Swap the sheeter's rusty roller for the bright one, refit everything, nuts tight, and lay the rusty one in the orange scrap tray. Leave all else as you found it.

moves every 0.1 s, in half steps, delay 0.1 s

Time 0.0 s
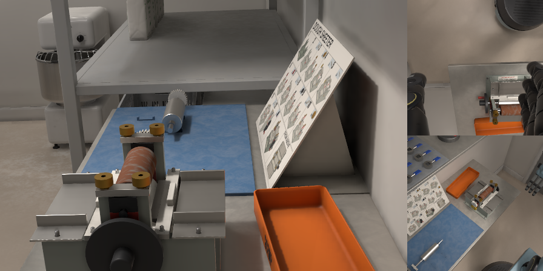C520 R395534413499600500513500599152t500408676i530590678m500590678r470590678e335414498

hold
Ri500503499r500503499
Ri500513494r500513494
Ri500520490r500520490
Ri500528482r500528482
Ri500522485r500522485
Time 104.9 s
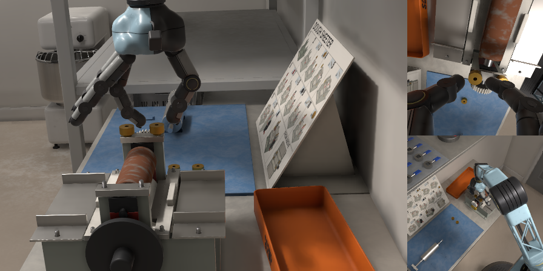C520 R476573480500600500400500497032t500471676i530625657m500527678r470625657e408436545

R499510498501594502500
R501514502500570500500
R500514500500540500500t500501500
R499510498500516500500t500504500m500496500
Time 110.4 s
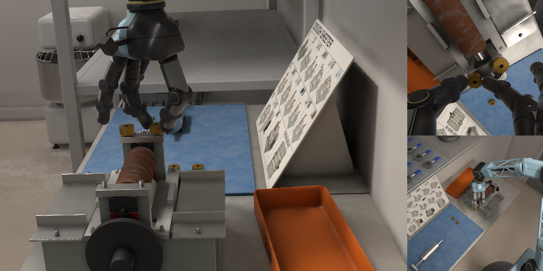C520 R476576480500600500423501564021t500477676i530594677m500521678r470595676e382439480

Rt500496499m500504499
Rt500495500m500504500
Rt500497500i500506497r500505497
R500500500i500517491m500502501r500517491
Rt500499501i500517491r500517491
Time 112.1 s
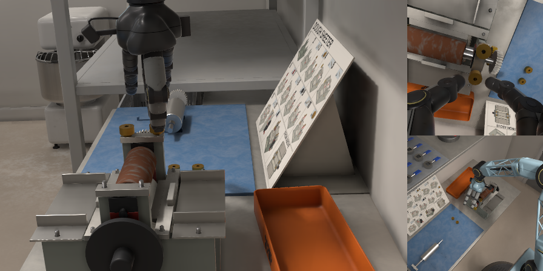C520 R476573480500600500492500600031t500472676i530622659m500527678r470624657e384434491

R500498500501598502500
R500500500500598500500
R500500500500598500500
R498500501500598500500
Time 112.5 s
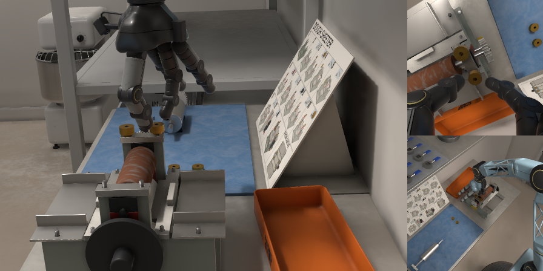C520 R476573480500600500560500580031t500472676i530622659m500527678r470624657e388432499

R500500500501598502500
R500500500501598502500
R500500500500598500500
R498500501500598500500
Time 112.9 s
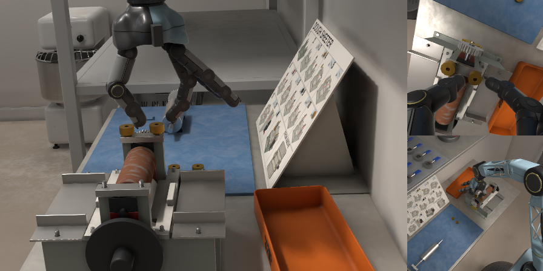C520 R476573480500600501598500520031t500472676i530622659m500527678r470624657e391430507

R498500501500598500500
R500500500501598502500
R500500500501598502500
R500500500500598500500
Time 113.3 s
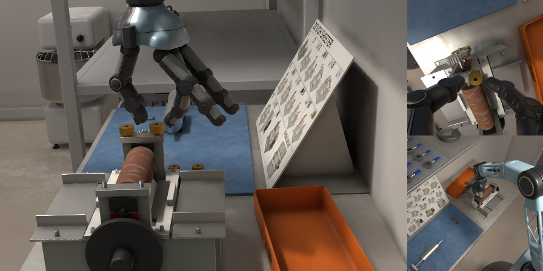C520 R476573480500600500586500449031t500472676i530622659m500527678r470624657e394430515

R501500502500598500500
R501500502500598500500
R500500500501598502500e515504532
R500500500501598502500
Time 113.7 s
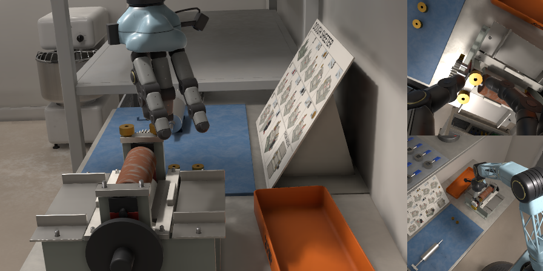C520 R476573480500600500531500405031t500472676i530622659m500527678r470624657e398430523

R499500498498598501500
R500502500498596501500
R498502501501596502500
R500500500501598502500
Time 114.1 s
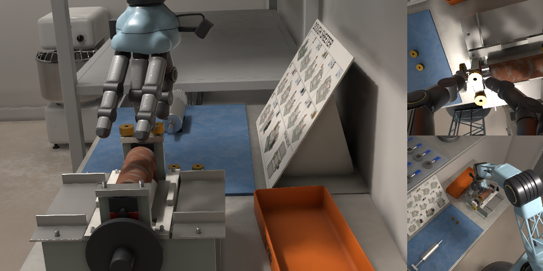C520 R476573480500600500460500408031t500472676i530622659m500527678r470624657e401431530

R500500500500598500500
R501500502500598500500
R500502500500598500500
R500500497501598502500
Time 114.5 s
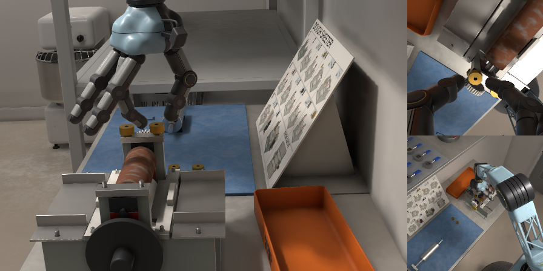C520 R476573480500600500409500458031t500472676i530622659m500527678r470624657e405433538

R500500500501598502500
R500504500500598503500
R500510500500596503500
R500512500500576500500
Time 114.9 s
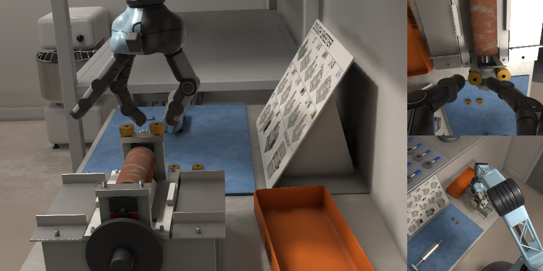C520 R476573480500600500404500529031t500472676i530622659m500527678r470624657e410437547

R499514498500546500500t500501500
R499512498500520500500t500505500m500496500e514514514
Rt500506500
Rt500506500m500495500
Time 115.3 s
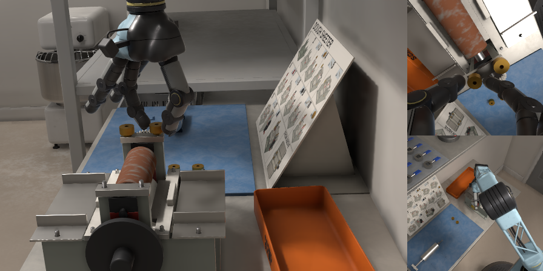C520 R476576480500600500423500564030t500473676i530622659m500526678r470624657e414441552

Rt500506500m500495500
Rt500501500m500496500
Rm500495500
Rt500506498i500502498m500493498r500499501
Rt500514495i500498501m500483493r500495504
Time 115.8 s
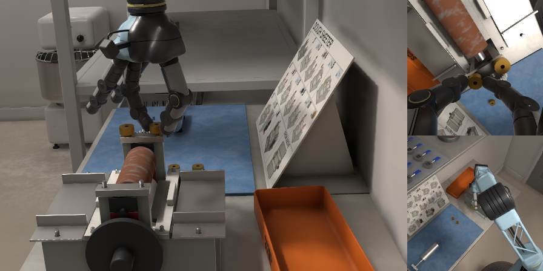C520 R476576480500600500423500564020t500477677i530622659m500521678r470624657e414441552

Rt500521491i500494505m500474487r500493506
Ri500492506m500473487r500493506
R498498501500472500500t500521492i500494505m500473488r500492506
R498498501500434500500t500520492i500495503r500492506
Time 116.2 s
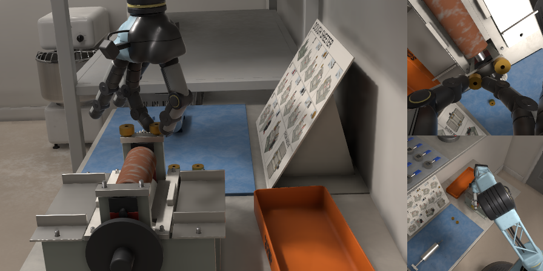C520 R476576480500600500422500562016t500479676i530612667m500519677r470618663e414442552

R498498501500408500500i500498501r500492506
R498498501499402498500i500498501r500492505
R498498501499402498500i500494503r500492505
R497496500499402498500i500493504r500495503
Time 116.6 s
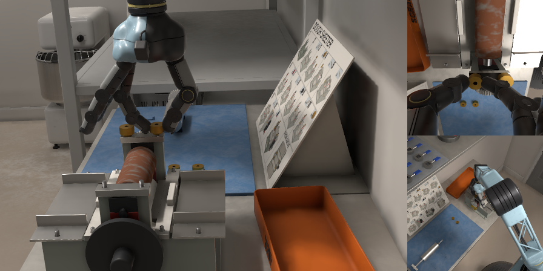C520 R476576480500600500400500503016t500479676i530609669m500519677r470608670e411438546

R500496500500402500500r500495503
R500496500500402500500i500494503r500495502
R500496500499402498500
R498496501500400497500
